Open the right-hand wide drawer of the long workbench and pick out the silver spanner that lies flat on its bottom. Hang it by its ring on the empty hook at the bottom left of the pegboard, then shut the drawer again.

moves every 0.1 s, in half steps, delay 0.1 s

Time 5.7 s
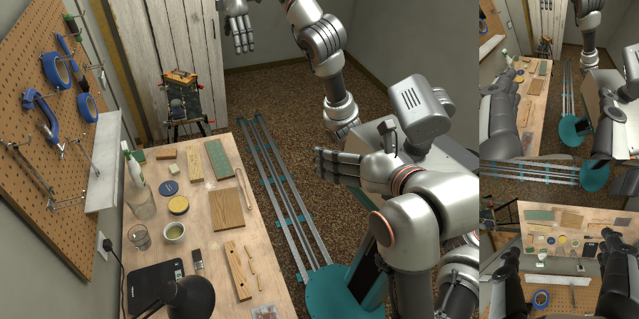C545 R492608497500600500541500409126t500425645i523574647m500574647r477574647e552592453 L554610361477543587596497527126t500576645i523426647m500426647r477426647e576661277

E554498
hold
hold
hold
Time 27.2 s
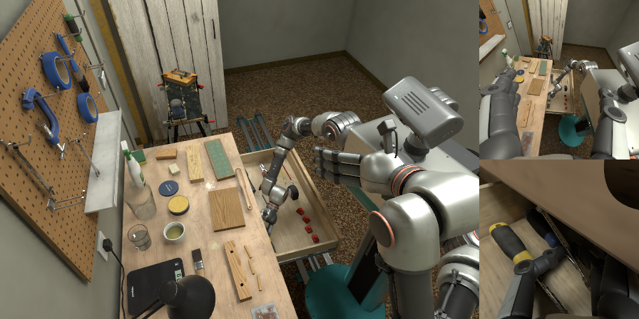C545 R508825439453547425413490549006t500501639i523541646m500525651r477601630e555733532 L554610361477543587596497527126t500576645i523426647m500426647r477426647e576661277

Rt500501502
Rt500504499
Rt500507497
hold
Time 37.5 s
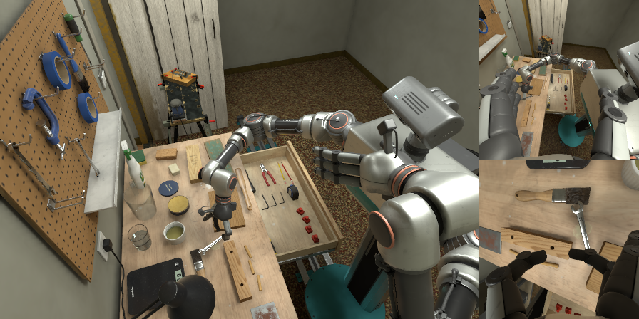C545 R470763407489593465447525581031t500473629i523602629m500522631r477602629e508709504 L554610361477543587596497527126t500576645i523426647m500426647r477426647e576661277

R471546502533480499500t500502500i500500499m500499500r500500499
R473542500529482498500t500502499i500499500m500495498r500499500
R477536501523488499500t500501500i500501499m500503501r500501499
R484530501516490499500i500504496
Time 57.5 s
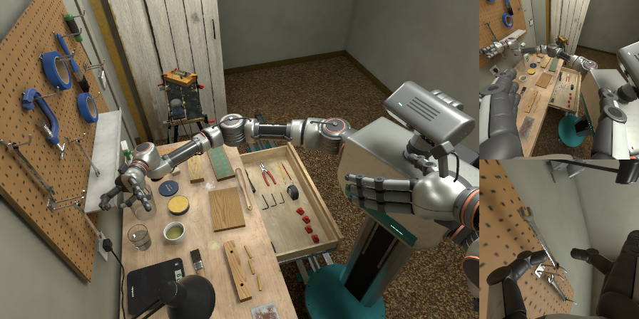C545 R405673376483493402594470485034t500473629i523602630m500525631r477602629e486688476 L566610347460543581589497546126t500576645i523426647m500426647r477426647e605661269

R555504538e528500574
R547506528e525498557
R531506518e519502537
R512504508e507500514
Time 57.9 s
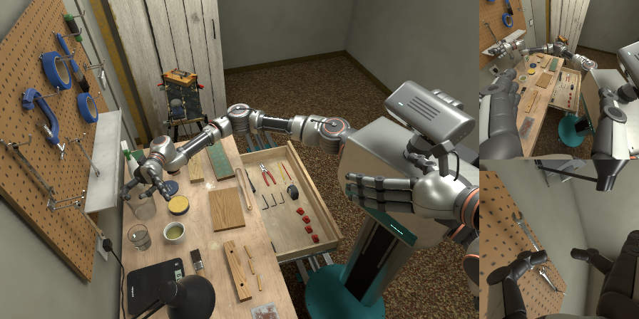C545 R417674384483493402594470485034t500473629i523602630m500525631r477602629e492688493 L566610347460543581589497546126t500576645i523426647m500426647r477426647e605661269

hold
hold
hold
hold
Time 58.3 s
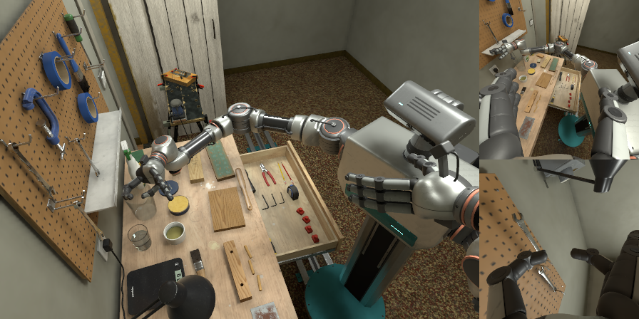C545 R417674385483493402594470486034t500473629i523602630m500525631r477602629e493688495 L566610347460543581589497546126t500576645i523426647m500426647r477426647e605661269

Rt500501506i500498502m500493503r500495504
Rt500514505i500491508r500483512
R500500500t500513506i500483513m500493503r500483512
Rt500516503i500487509m500492503r500482511
Rt500515501i500482511m500492503r500481509
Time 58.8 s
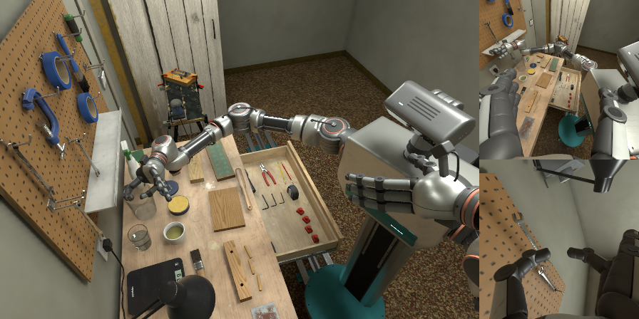C545 R418674385483493402594470486018t500482635i523592638m500518634r477588639e493688495 L566610347460543581589497546126t500576645i523426647m500426647r477426647e605661269

Ri500481510m500492502r500481508
Rt500507501i500481509m500492502r500480507
Ri500480507m500492502r500480506
Rt500501502i500480506m500492501r500480504
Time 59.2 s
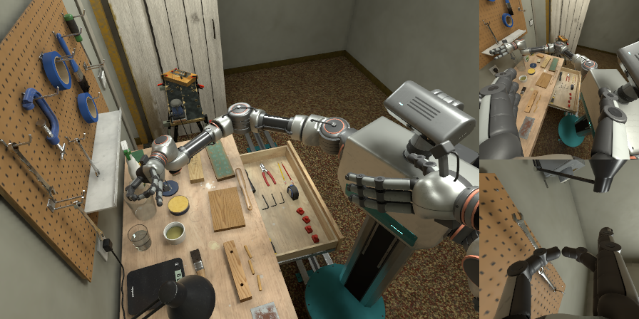C545 R418674385483493402594470486000t500493636i523570650m500511637r477569648e493688495 L566610347460543581589497546126t500576645i523426647m500426647r477426647e605661269

Rt500500502i500485504m500495502r500480503
Rt500500502m500498503r500480502
Rt500499502i500496501m500500503r500480500
R502504501498500499500t500498503m500502503r500480499
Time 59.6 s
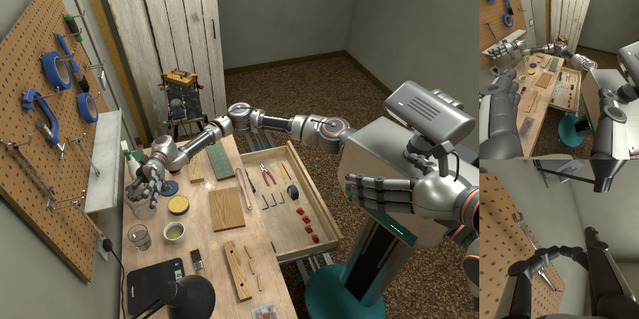C545 R418674385483493402594470486000t500492640i523550656m500508641r477546652e493688495 L566610347460543581589497546126t500576645i523426647m500426647r477426647e605661269

R509526509493502490500t500496504i500497500m500503504r500480498
R515550520486506476500t500496504r500480497
R526570529478506466500i500497500r500484496
R538584537474506460500i500493500r500489496
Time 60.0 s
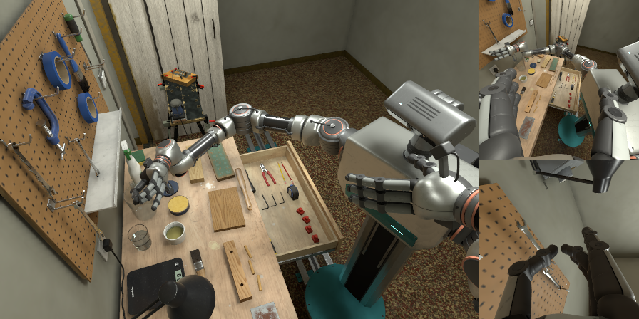C545 R419680387480490402591461486004t500489644i523546656m500511646r477523651e495692498 L566610347460543581589497546126t500576645i523426647m500426647r477426647e605661269

R547592541471504452500i500492500r500494497
R555596544468502449500i500492500e550526555
R564596548468500449500i500493499e546506554
R569590551468498449500i500493499e539492546
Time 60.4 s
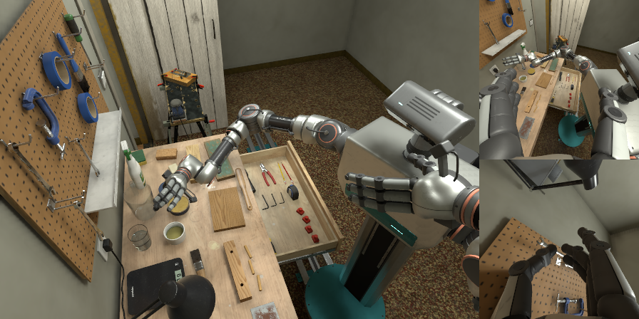C545 R429699396472477407571430496006t500487645i523539656m500511647r477512647e506701510 L566610347460543581589497546126t500576645i523426647m500426647r477426647e605661269

R575586553466496448500i500493499e531482538
R579582553466494448500i500493499
R585578555468492449500i500493498
R590574558469490447500i500494498
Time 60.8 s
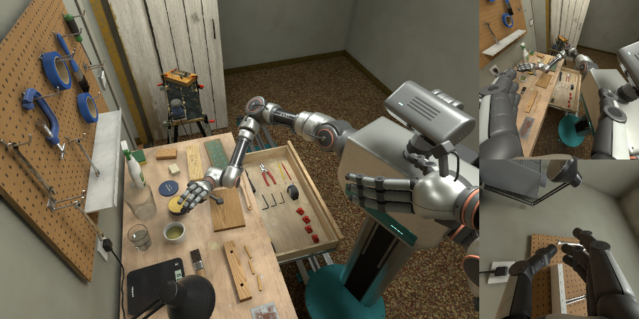C545 R448720409461467414533408520006t500487645i523529655m500511647r477512647e514696521 L566610347460543581589497546126t500576645i523426647m500426647r477426647e605661269

R598570559469488447500i500494498
R602564561468486449500i500494498
R606560563468484449500i500494497
R610558562469484447500i500494497
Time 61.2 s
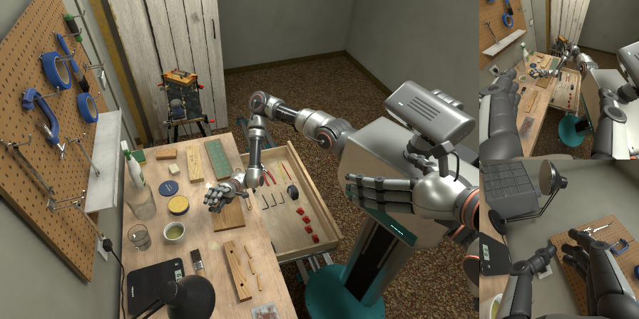C545 R470735423455465418493410543007t500487645i523522653m500511647r477512647e518692525 L566610347460543581589497546126t500576645i523426647m500426647r477426647e605661269

R615554562471486448500i500494497
R616550563473486448500i500494497
R617546561473484448500i500494497
R619544562474486447500i500496497
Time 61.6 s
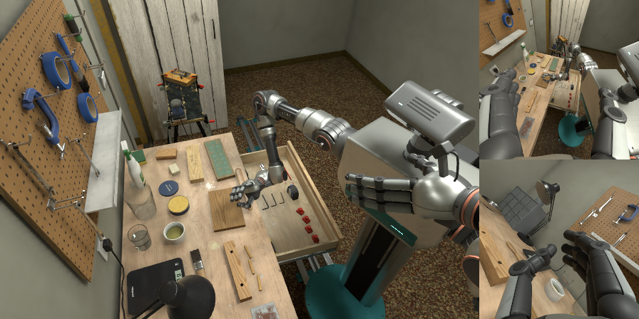C545 R492745435449467421459428556007t500487645i523515649m500511647r477512647e520691527 L566610347460543581589497546126t500576645i523426647m500426647r477426647e605661269

R620542560474488445500
R622540561474488445500
R621538558475490443500
R621536557477492444500
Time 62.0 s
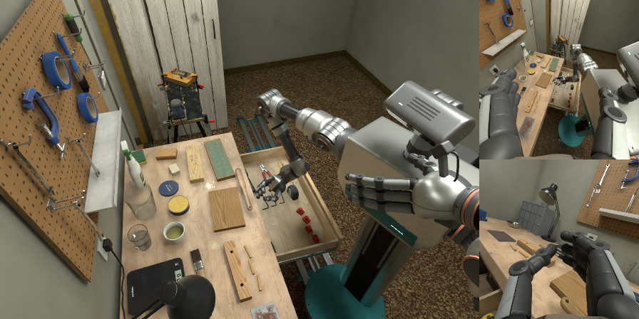C545 R518755449443475422431462562007t500487645i523511646m500511647r477512647e525695529 L566610347460543581589497546126t500576645i523426647m500426647r477426647e605661269

R620536556478494442500
R616536554480498441500
R613534551482502442500
R610534547482504442500e540536509
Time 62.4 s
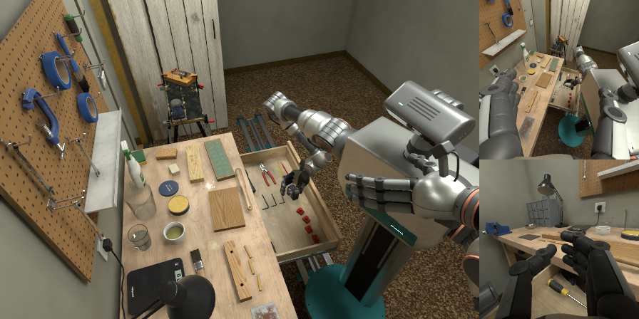C545 R544763461437491423422506563007t500487645i523511646m500511647r477512647e534702533 L566610347460543581589497546126t500576645i523426647m500426647r477426647e605661269

R605534545483506440500
R599536542485510441500
R596538541486516443500
R591538536486520443500
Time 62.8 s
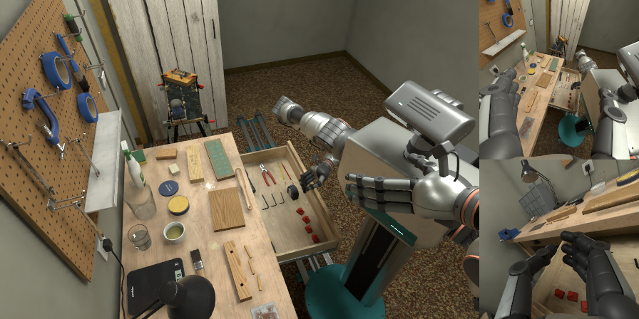C545 R567771472433512427438546564007t500487645i523511646m500511647r477512647e544709535 L566610347460543581589497546126t500576645i523426647m500426647r477426647e605661269

R586540532486522443500
R581544530487526446500
R574548526488530449500
R569552522487532450500
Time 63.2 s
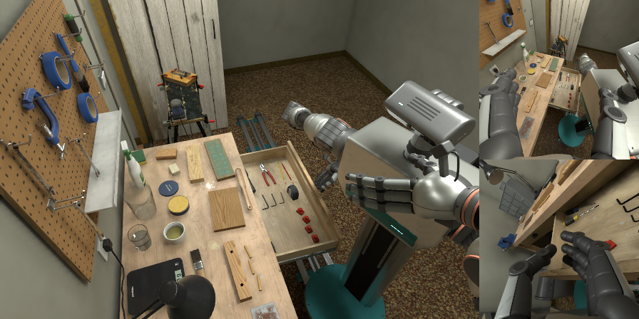C545 R586781480430534437476572565006t500487645i523511646m500511647r477512647e556717535 L566610347460543581589497546126t500576645i523426647m500426647r477426647e605661269

R564556520486536452500e554522498
R556560516485538456500e553522495
R547564512485540460500
R536568507485540465500
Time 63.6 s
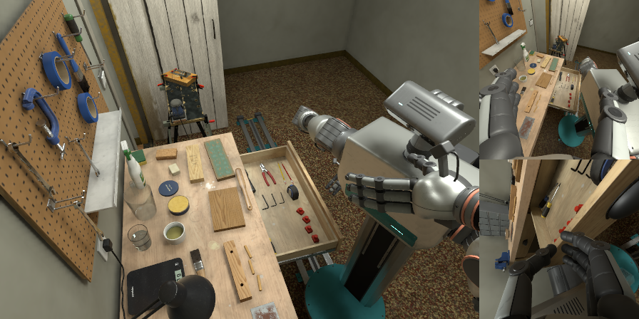C545 R601794485431553451520580557006t500487645i523511646m500511647r477512647e568723534 L566610347460543581589497546126t500576645i523426647m500426647r477426647e605661269

R524566504486536472500
R517562501488532477500
R510556498489530480500
R500550496491524485500
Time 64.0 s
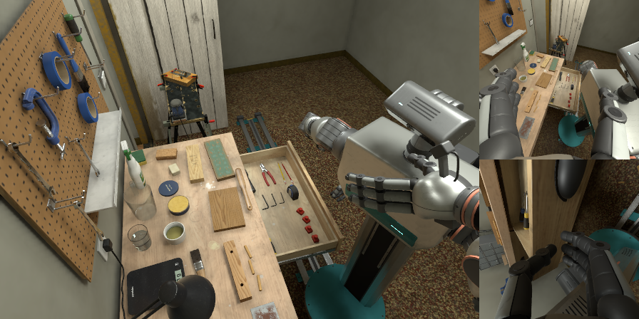C545 R607810486431564465554577535006t500487645i523511646m500511647r477512647e577731530 L566610347460543581589497546126t500576645i523426647m500426647r477426647e605661269

R470540489494514493500
R444526484498504499500
R457514489499500502500
R484504497
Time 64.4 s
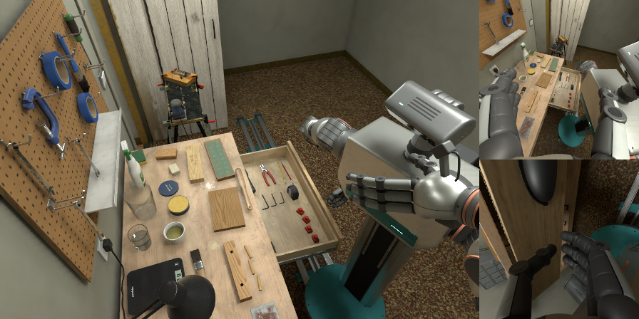C545 R600818484431565469559576527006t500487645i523511646m500511647r477512647e573733528 L566610347460543581589497546126t500576645i523426647m500426647r477426647e605661269

hold
hold
hold
hold
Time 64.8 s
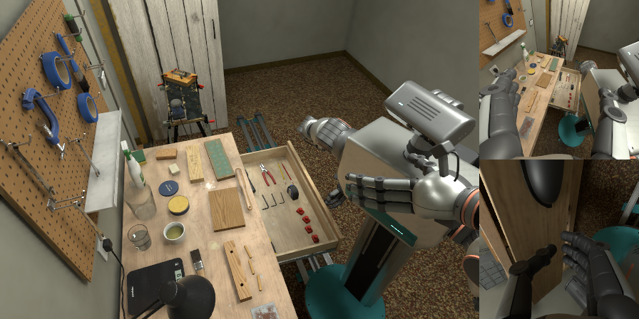C545 R600818484431565469559576527006t500487645i523511646m500511647r477512647e573733528 L567610347460543581589497546126t500576645i523426647m500426647r477426647e605661269

R488498497501500498500
R476496496e471496500
R476498496
R480502495
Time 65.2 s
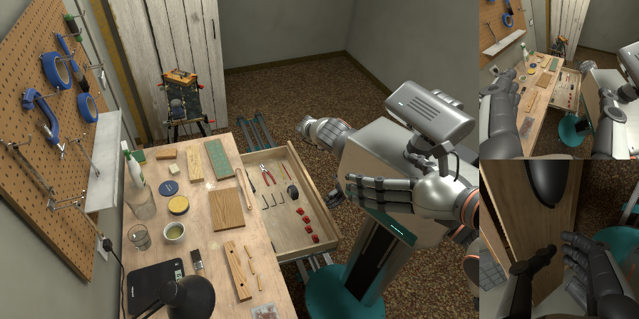C545 R596817483431566469560576527006t500487645i523511646m500511647r477512647e569732528 L566610347460543581589497546126t500576645i523426647m500426647r477426647e605661269

R482502496
R480500495
R473502492499500502500t500498500
R465504491498500504500t500493502
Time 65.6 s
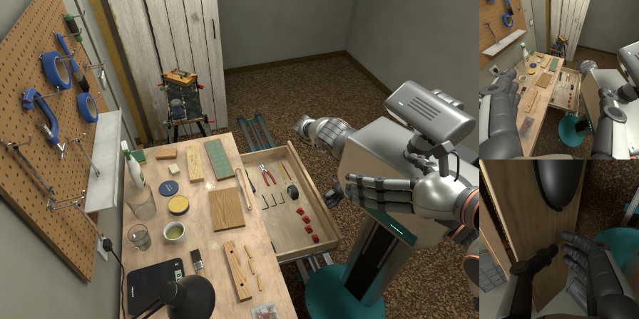C545 R593817483431566469560575527003t500491644i523511646m500511647r477512647e567732529 L566610347460543581589497546126t500576645i523426647m500426647r477426647e605661269

R453506488t500486505
R439508486498500504500t500476508
R422512483498500505500t500466511
R413512479497500507500t500465510
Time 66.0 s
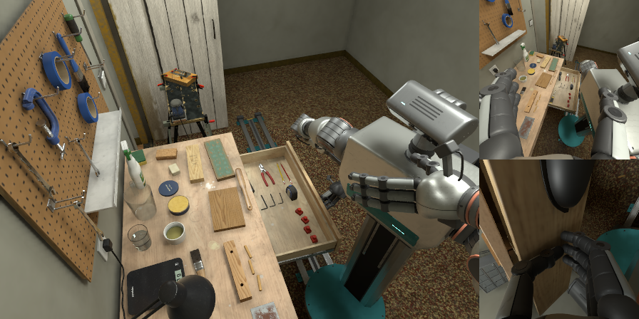C545 R588817481430565469559576527000t500498639i523512646m500512647r477512647e564730529 L568610347459543581589497546126t500576645i523426647m500426647r477426647e605661269

R401512476495500506500t500465509
R394510472495500506500t500464508e442490494
R389510470496500509500e441490491
R382508469496500509500t500470508
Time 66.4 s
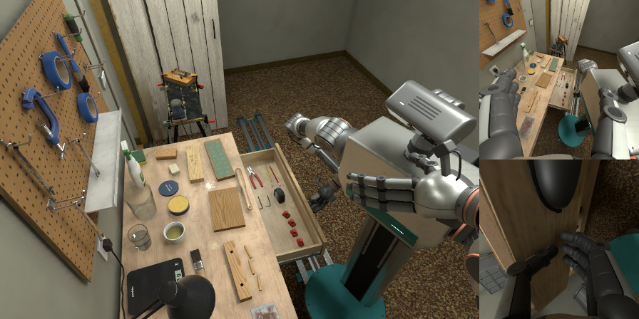C545 R572819477428561467556579525005t500489642i523512646m500511647r477512647e555729528 L567610347459543581589497546126t500576645i523426647m500426647r477426647e605661269

R379508468496500509500t500475508
R379508466496498509500t500480507
R381508467495498511500t500485507
R381508467495500511500t500491506
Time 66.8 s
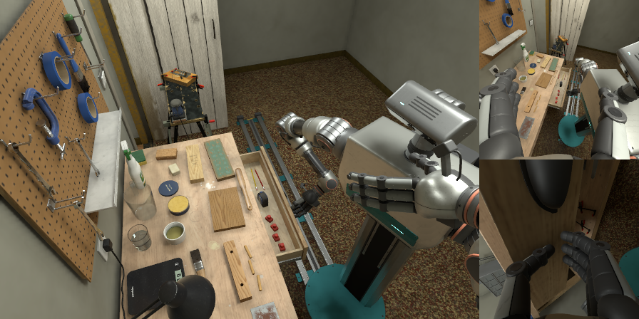C545 R551820472425556466551583523010t500484645i523512646m500511647r477512647e546726527 L567610347459543581589497546126t500576645i523426647m500426647r477426647e605661269

R381510467495500511500t500496504
R381510467495500511500t500500502e460498482
R387510469496500509500t500500499
R394510472497500507500t500496499
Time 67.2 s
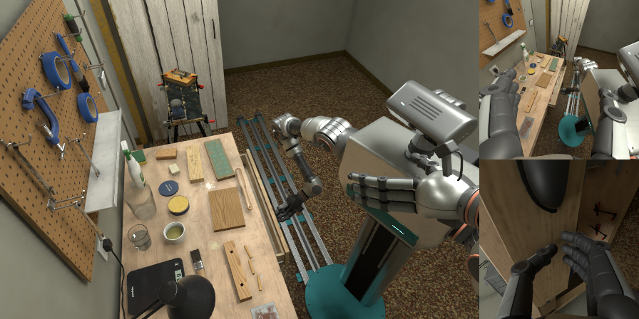C545 R530821466420548464544588520003t500491645i523512646m500511647r477512647e539725524 L567610347459543581589497546126t500576645i523426647m500426647r477426647e605661269

R406508475497500507500t500488501
R415506479497500507500t500479504i500500501
R427504483498498505500t500475506i500501503
R435502484498498505500t500469508i500500503
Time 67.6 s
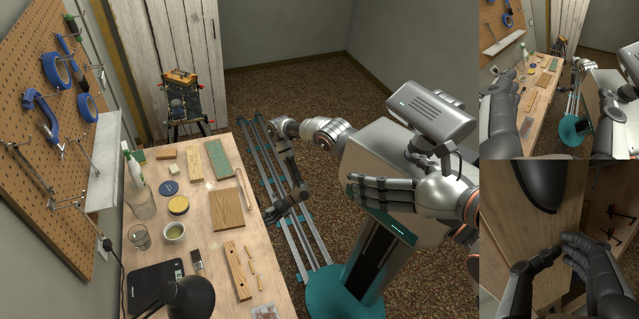C545 R514822462418543463540590518000t500494640i523510645m500511647r477512647e535725522 L567610347459543581589497546126t500576645i523426647m500426647r477426647e605661269

R441500485t500468509i500502503
R445498486t500472509i500506504
R453496488t500475509i500509503
R457496489t500478509i500504500
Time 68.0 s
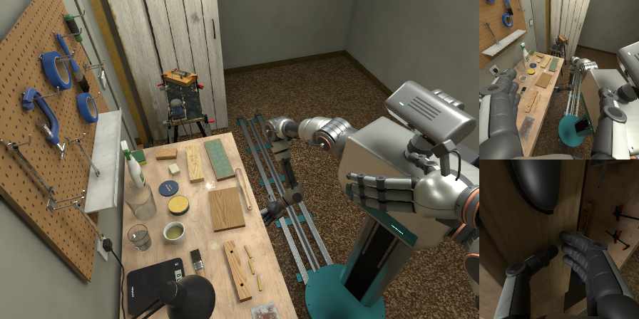C545 R506823460417542462538591517005t500489641i523510648m500511647r477512647e533725521 L567610347460543581589497546126t500576645i523426647m500426647r477426647e605661269

R461496489t500481508i500500499
R463496490t500482508i500497498
R465498491t500481508
R467498490t500479508i500498499
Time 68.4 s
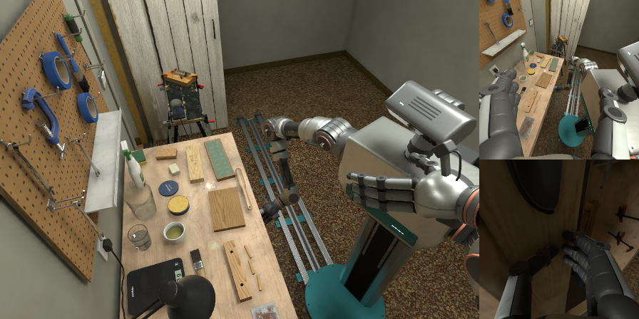C545 R501822459417542462538591517003t500491643i523513647m500511647r477512647e531724521 L567610347459543581589497546126t500576645i523426647m500426647r477426647e605661269

R471500491t500477508
Rt500476507
Rt500474506
Rt500473504
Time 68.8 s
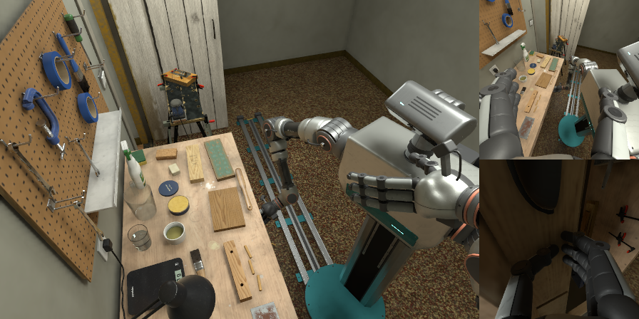C545 R500822459417542462538591517003t500491644i523512647m500511647r477512647e531724521 L567610347459543581589497546126t500576645i523426647m500426647r477426647e605661269

R481498494t500458500i500533506m500519502r500533506
R499494497500500500500t500448499i500585487m500541500r500585487
R523490504502500496500t500439497m500544499
R547488512504500495500t500438492
R571480517504500495500t500448489m500516498e506486511
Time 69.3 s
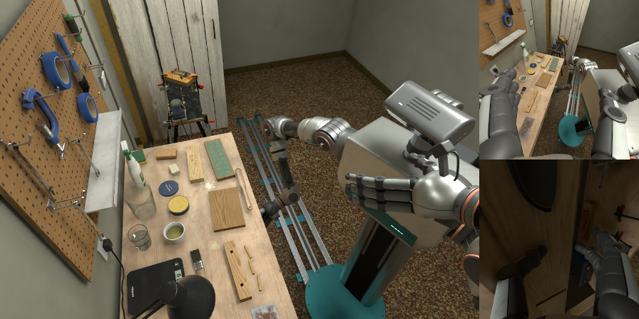C545 R504823460419545463541589518069t500461646i523585642m500548648r477585641e532724522 L566610347460543581589497546126t500576645i523426647m500426647r477426647e605661269

R591468521502500495500t500458487i500512491r500511492
R595468523502500495500r500508494
R578480517502500495500t500482492i500506495
R559490515502500495500t500487494
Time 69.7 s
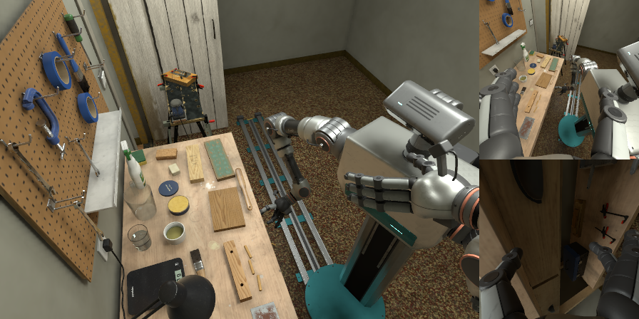C545 R520819464421549464545587520111t500429641i523600631m500557647r477600631e534721524 L567610347460543581589497546126t500576645i523426647m500426647r477426647e605661269

R544498513502500495500t500513505
R535498509502500495500t500522508
R524496506t500522508
hold
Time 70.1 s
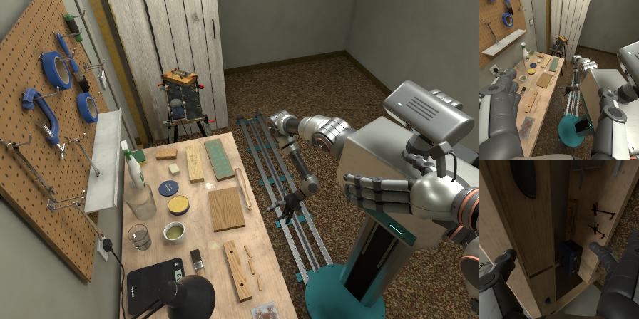C545 R531818466423554465549584522109t500431642i523603629m500558647r477603629e537721526 L566610347460543581589497546126t500576645i523426647m500426647r477426647e605661269

hold
hold
hold
hold
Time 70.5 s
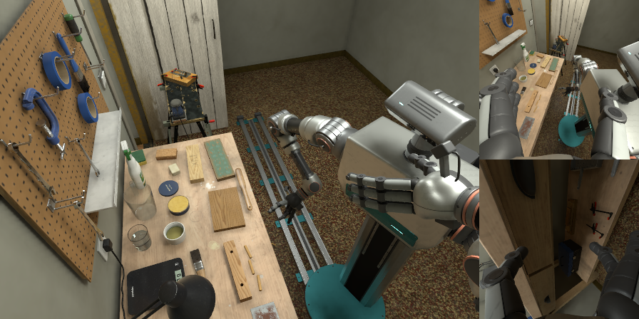C545 R532817467423554465549584522101t500439645i523603629m500558647r477603629e537721526 L566610347460543581589497546126t500576645i523426647m500426647r477426647e605661269

hold
hold
hold
hold
